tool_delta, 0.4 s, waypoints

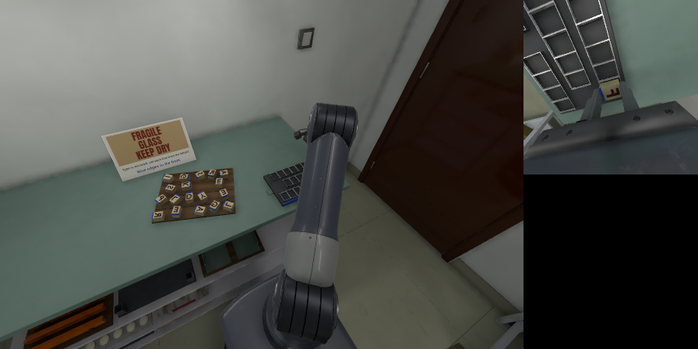R 225 621 684, 0 100 0, -44 0 90, 34. Base. Head -26 47. Camera 1522, 0 73 68, 100 0 0

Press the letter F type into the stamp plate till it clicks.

R501499517500500500490 B500500500 E501500
